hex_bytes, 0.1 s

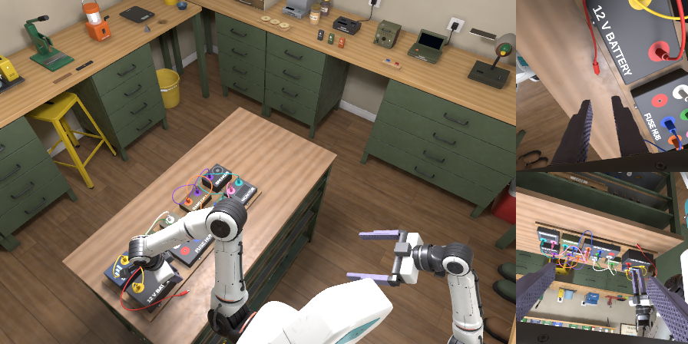R 302 944 464, -72 61 33, -41 0 -91, 128. L -264 1162 496, 20 97 15, -59 0 81, 28. Base. Camera 1325, 1 77 63, 100 -1 0

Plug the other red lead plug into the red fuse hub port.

8008008008008008000008547EF8D17FC70A80CC7E800800800
